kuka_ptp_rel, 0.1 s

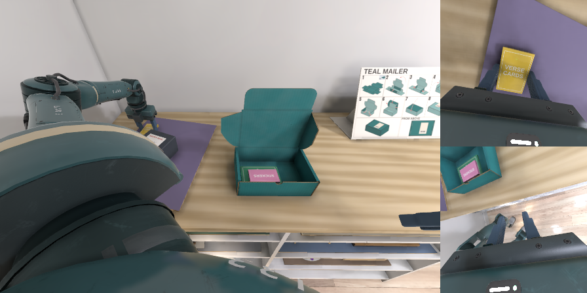R joints 83 44 -75 107 -83 76 20, 453 -85 167, 7 45 -89, 69 -67 -28, 36. L joints 62 92 -85 54 -77 64 1, 284 762 24, 9 11 -99, 66 -75 -2, 57. Torso joints 383. Base. Head 47 41. Camera 87 62 479, 51 55 -66, 73 -68 0

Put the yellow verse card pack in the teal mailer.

R: PTP_REL {A1 -0.02, A2 0.09, A3 0.02, A4 0.08, A5 0.01, A6 -0.02, A7 -0.01}
L: PTP_REL {A1 0.77, A2 1.10, A3 1.40, A4 1.41, A5 -1.51, A6 1.68, A7 0.77}
L: GRIP(54.9)
